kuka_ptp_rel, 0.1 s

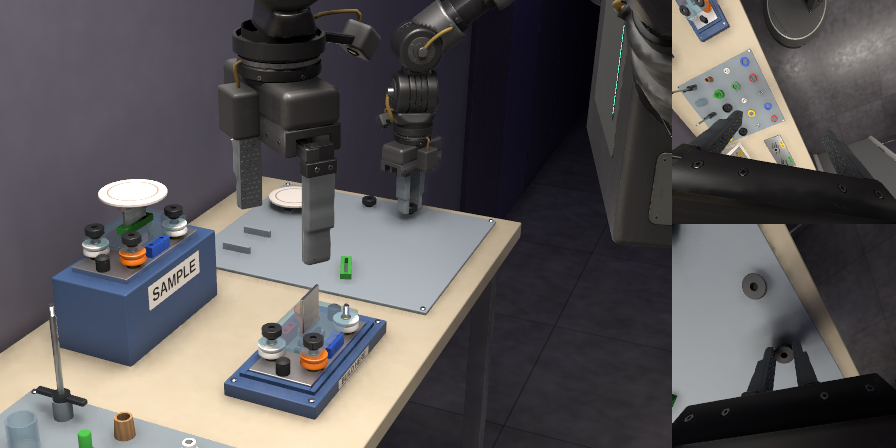R joints 81 73 -120 90 -51 -3 -38, 380 -584 25, 0 0 -100, -58 -82 0, 24. L joints 147 48 -132 123 -74 31 -166, 420 359 400, 0 0 -100, -61 79 0, 110. Torso joints 898. Camera 267 1093 728, 13 -90 -41, -99 -15 1

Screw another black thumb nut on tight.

R: PTP_REL {A1 0.49, A2 -1.03, A3 0.39, A4 2.95, A5 -1.14, A6 -1.69, A7 -1.51}
R: GRIP(15.4)
L: PTP_REL {A1 -0.08, A2 -0.05, A3 -0.02, A4 -0.12, A5 0.02, A6 -0.01, A7 -0.08}
